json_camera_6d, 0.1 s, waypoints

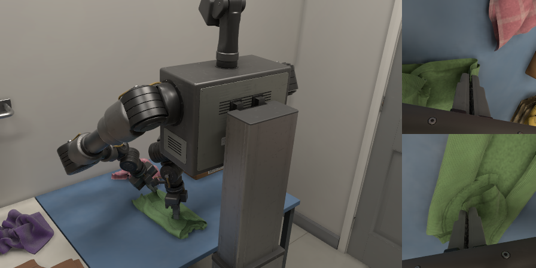R -92 310 1505, 4 88 47, 20 -47 86, 2. L -202 233 1687, 38 64 67, 66 -69 30, 3. Base. Camera 1755, 4 -91 -41
{"right": {"position": [-0.092, 0.310, 1.505], "rotation": [-0.978, -0.062, 0.198, 0.204, -0.468, 0.860], "gripper": 0.002}, "left": {"position": [-0.202, 0.233, 1.687], "rotation": [-0.654, -0.329, 0.681, 0.657, -0.694, 0.296], "gripper": 0.003}, "base": [0.000, 0.000, 0.000]}

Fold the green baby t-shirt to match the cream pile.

{"right": {"position": [-0.095, 0.315, 1.499], "rotation": [-0.982, -0.077, 0.175, 0.191, -0.443, 0.876], "gripper": 0.002}, "left": {"position": [-0.209, 0.238, 1.683], "rotation": [-0.653, -0.329, 0.682, 0.642, -0.718, 0.269], "gripper": 0.002}, "base": [0.000, 0.000, 0.000]}
